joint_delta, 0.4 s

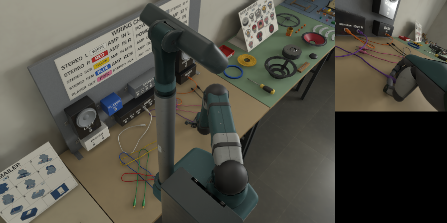R joints -47 80 91 -40 32, 448 456 -3, -5 41 -91, 93 36 11, 2, tips 19 34 105, 18 57 108, 7 44 71. Torso joints 803. Base. Camera -379 -156 1326, 45 45 -77, 71 -71 0

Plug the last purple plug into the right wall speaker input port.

R497486487566388499t499500500i500499500m500500499 B500500500
